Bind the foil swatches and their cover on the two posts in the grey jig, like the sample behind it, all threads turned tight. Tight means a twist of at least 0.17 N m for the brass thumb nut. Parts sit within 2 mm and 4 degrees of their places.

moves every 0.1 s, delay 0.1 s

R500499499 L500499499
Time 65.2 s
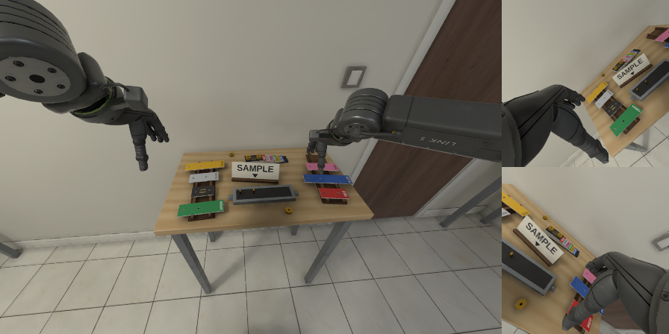C539 R547575350500600500497500600081t513490603i518589604m503590605r489590602l476588586e609530281 L450549322500600500503500400081t513510603i518411604m503410605r489410602l476412586e396501246

B504498504
B515494514
B525489523
B528488525
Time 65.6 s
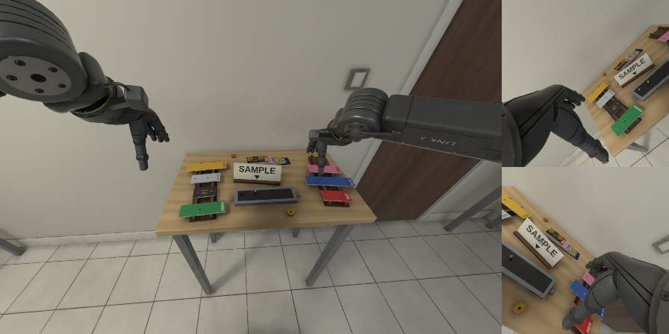C539 R547574350500600500497500600081t513490603i518589604m503590605r489590602l476588586e609530283 L451548323500600500503500400081t513510603i518411604m503410605r489410602l476412586e396501248

L502502504 B519492517
hold
hold
hold
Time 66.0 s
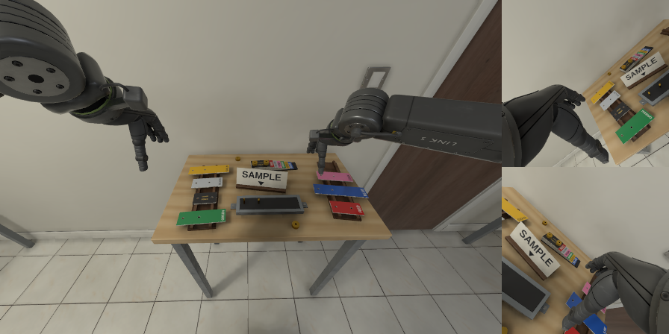C539 R547575348500600500497500600081t513490603i518589604m503590605r489590602l476588586e609530279 L450549321500600500503500400081t513510603i518411604m503410605r489410602l476412586e395501244

hold
hold
hold
hold
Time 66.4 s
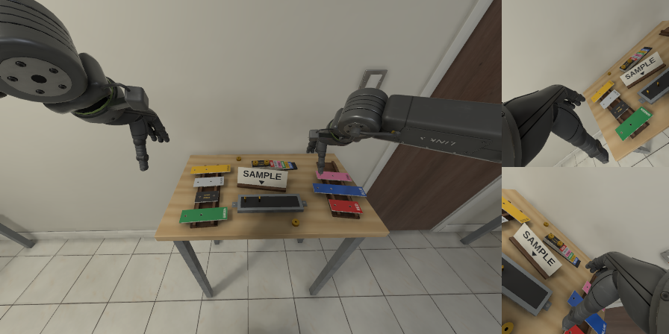C539 R547575350500600500497500600081t513490603i518589604m503590605r489590602l476588586e609530281 L450549322500600500503500400081t513510603i518411604m503410605r489410602l476412586e396501246

hold
hold
hold
hold
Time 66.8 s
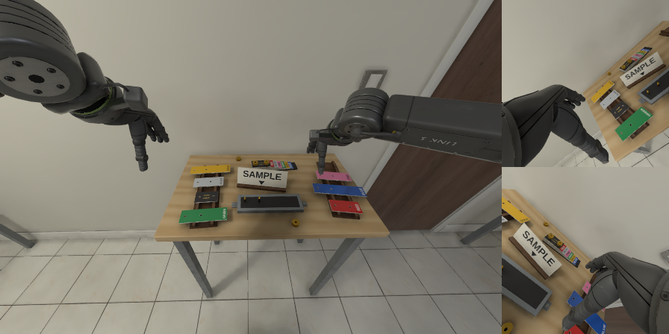C539 R547575350500600500497500600081t513490603i518589604m503590605r489590602l476588586e609530281 L450548322500600500503500400081t513510603i518411604m503410605r489410602l476412586e396501246

hold
hold
hold
Rm500499500
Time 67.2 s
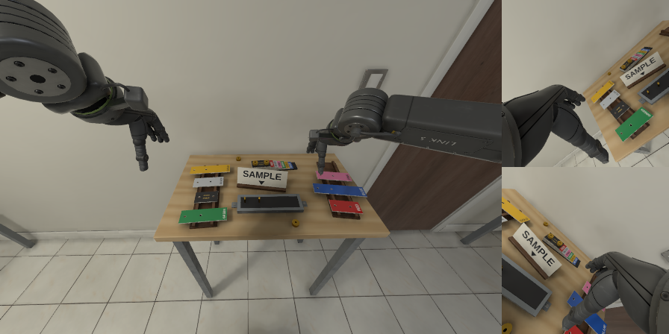C539 R547575350500600500497500600081t513490603i518589604m503590605r489590602l476588586e609530281 L450549322500600500503500400081t513510603i518411604m503410605r489410602l476412586e396501246

Ri498500500m500487500r500493501l500499501
Ri497500500m500460488r500468497l501483506
Ri496500500m501453471r501447476l505456499
Ri497500500m502464460r502454458l506447476
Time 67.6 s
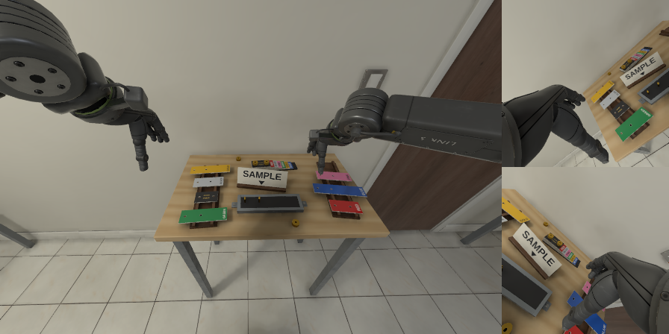C539 R547575350500600500497500600069t513490603i515589604m503552594r490557598l478569592e609530281 L450549322500600500503500400081t513510603i518411604m503410605r489410602l476412586e396501246

Rm502484469r501476461l504464460
Ri499500500r500496477l502487468
Rm500499495r500499494l500500486
Rr501500498
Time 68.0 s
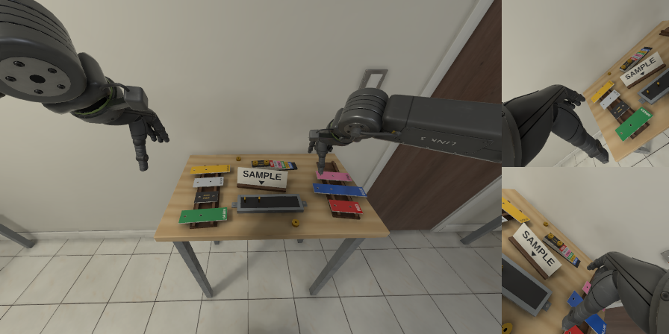C539 R547575350500600500497500600061t513490603i513589604m505537564r491534559l482532554e609530281 L450549322500600500503500400081t513510603i518411604m503410605r489410602l476412586e396501246

Rm500500499r501500498l501500498 Lm500501500
Rr501500498l501500498 Li498500500m500513500r500507501l500501501
Rr500500497l500501497 Li497500500m500540488r500532497l501517506
Li496500500m501547471r501553476l505544499
Rl500500499 Li497500500m502536460r502547460l506553476
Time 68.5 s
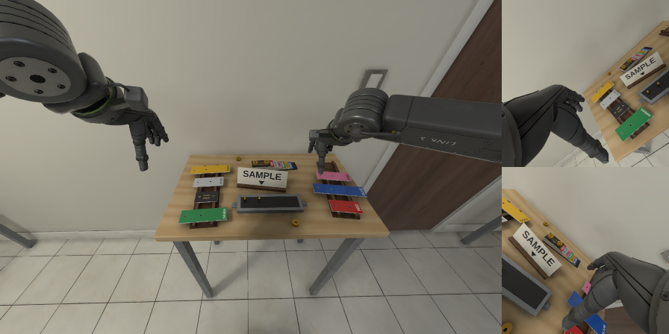C539 R547575350500600500497500600061t513489603i513589604m505537563r492533556l482533550e609530281 L450549322500600500503500400069t513510603i515411604m503448594r490443598l478431592e396501246

Lm502516469r501524458l504536460
Li499500500l501512466
Lm500501495r500500493l500499485
Lr501500498l501500497
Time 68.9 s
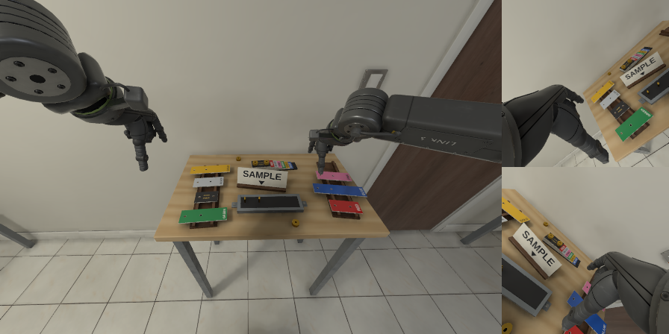C539 R547575350500600500497500600061t513489603i513589604m505537563r492533555l482533550e609530281 L450549322500600500503500400061t513511603i513411604m505463563r491467557l482467552e396501246

L499499499m500500499r501500498l501500498
L494498500501499499500r500500498
L484497503501498497500
L470496506502496495500e484513488
L455496508503495493500e477521482
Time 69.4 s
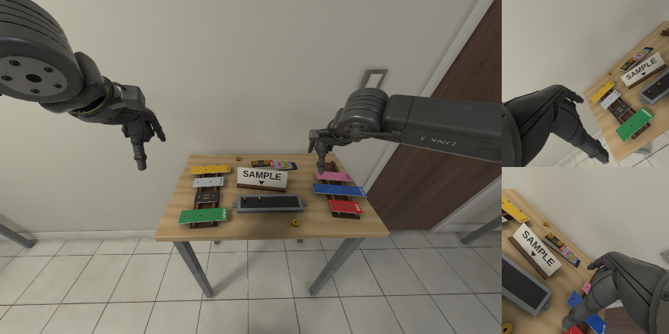C539 R547575350500600500497500600061t513489603i513589604m505537563r492533555l482533550e609530281 L448548323501600500504500400061t513511603i513411604m505463562r491467556l482467550e393503245

L442498509505494491500r500499500e471529476
L431504509505494488500e465541474
L424514510505494486500e462552474
L423528510505496484500e461565478
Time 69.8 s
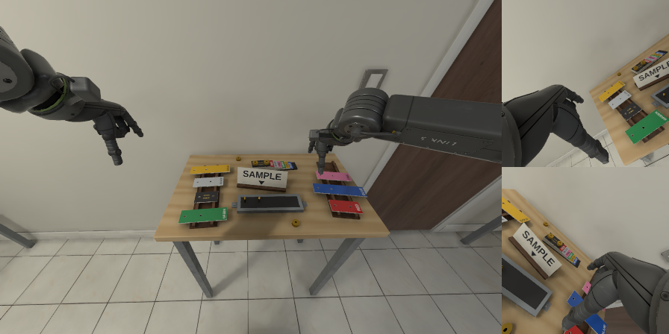C539 R547575350500600500497500600061t513489603i513589604m505537563r492533555l482533550e609530281 L431548326512599505510504401061t513511603i513411604m505463562r491466556l482467550e383514237

L428544512504498482500e463577484
L440561515504501481500e468587493
L456575521503502479500e476594506
L475584531501503479500e485598520
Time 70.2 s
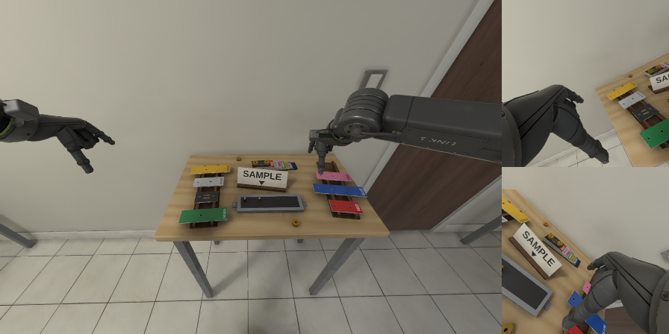C539 R547575350500600500497500600061t513489603i513589604m505537563r492533555l482533550e609530281 L410561330531594510513506401061t513511603i513411604m505463562r491466556l482467550e372539233

L495588542499502478500e497595539
L515588554496500479500e509588555
L536583564492499481500e521575571
L557574571490500487500e532556584
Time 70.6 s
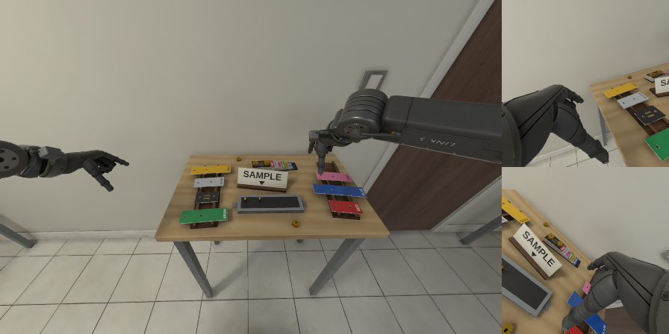C539 R547575350500600500497500600061t513489603i513589604m505537563r492533555l482533550e609530281 L406584341551585509513503401061t513511603i513411604m505463562r491466556l482467550e371562241

L573561574488501494500e541533591
L583547572490503502500e549513594
L585531567492505510500e555495591
L580516560495505517500e559480584
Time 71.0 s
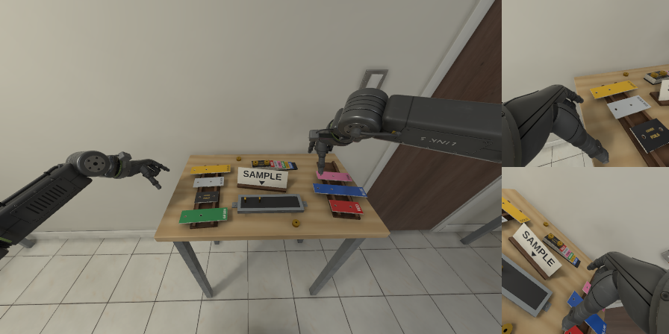C539 R547575349500600500497500600061t513489603i513589604m505537563r492533555l482533550e609530280 L425605362561579499512489401061t513511603i513411604m505463562r491466556l482467550e382576266

L570502554499505522500e559467572
L557489548503503525500e558459562
L544480543506502526500e555455550
L531473537507501525500e549457537
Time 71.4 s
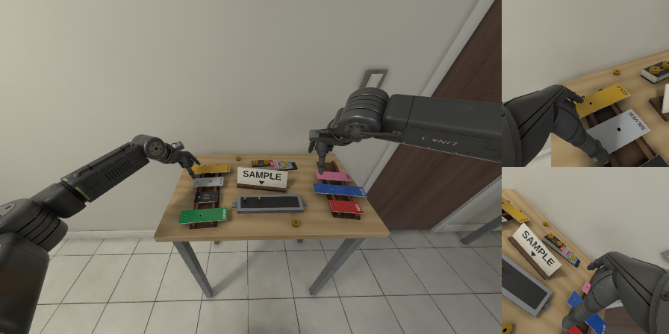C539 R547575349500600500497500600061t513489603i513589604m505537563r492533555l482533550e609530280 L447609380545589491507487401061t513511603i513411604m505463562r491466556l482467550e399569290

L521471531508500522500e542463528
L513472524508499518500e534468519
L507477517507499513500
L503485510504499508500
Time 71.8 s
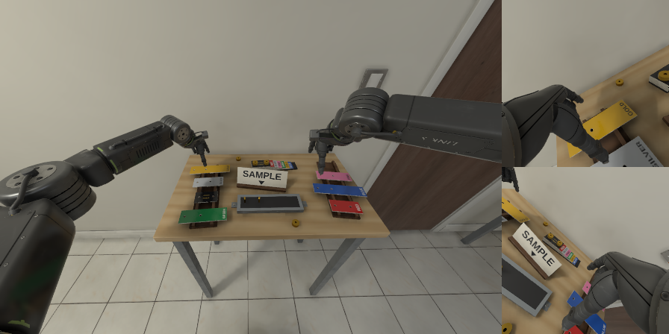C539 R547575349500600500497500600061t513489603i513589604m505537563r492533555l482533550e609530280 L454601391521598498509497400061t513511603i513411604m505463562r491466556l482467550e413554301

L501491504
hold
L500498499501500501500
hold
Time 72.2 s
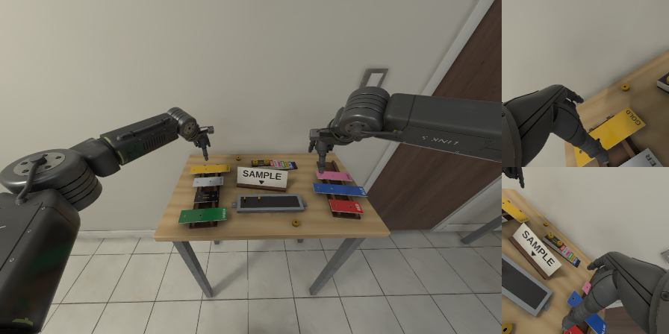C539 R547574349500600500497500600061t513489603i513589604m505537563r492533555l482533550e609530280 L455598393516599501510499400061t513511603i513411604m505463562r491466556l482467550e415552302

hold
hold
R510510503500501501500t500505501i500495501 L500518498t500495501i500505501
R522521507500503503500t500509500i500490498 L499536498t500491500i500510499
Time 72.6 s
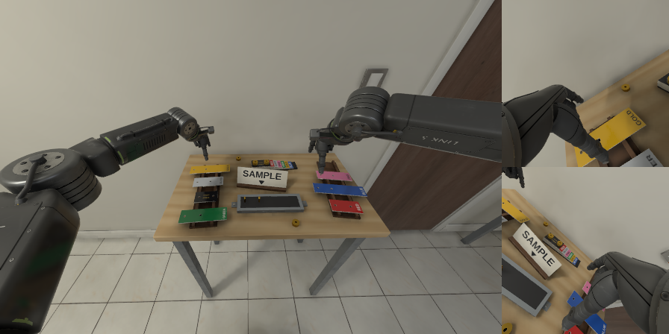C539 R547574349500600500497500600061t513489603i513589604m505537563r492533555l482533550e609530280 L455598393515599502509500400061t513511603i513411604m505463562r491466556l482467550e415552302

R535534511500504504500t500511495i500489495 L499549498t500489495i500511495
R543542514501504505500t500513489i500488488 L500550498t500487489i500512488
R547546515501504505500t501512493i500493497 L500536498t501488493i500507496
R549548515501504505500t500512499i500489499m500500498r500501498l500501498 L500520498t500488499i500511499m500500498r500500498l500500498
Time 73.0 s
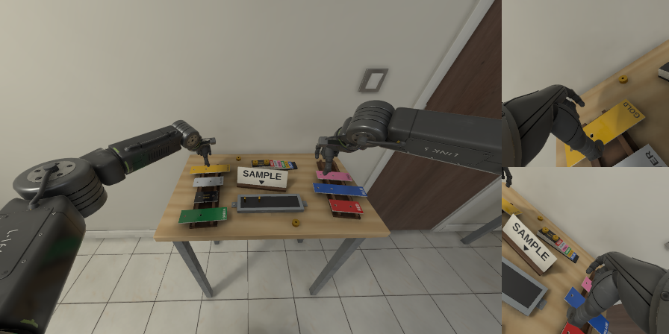C539 R557585353495600500501500600037t513505597i513573597m505537562r492533555l482533550e615538276 L455611393515599501509500400037t513495597i513427597m505463562r491466556l482467550e416560302

R550548515501505505500t500501497i500498496m499500500r500501500l500501500e513523488 Lt500499497i500502496m499500500r500500499l500500499
R549548515501505505500t499503498i500497498m500500499 Lt499497498i500503498m500500499
R548547515500505505500t500511496i501491497m500500498r500500499l500500499 Lt500489496i501509497m500500498r500500498l500500499
R545546514500505505500t500498497i500502498m500500501r500499500l500499500 Lt500502497i500498498m500500501r500500501l500500501
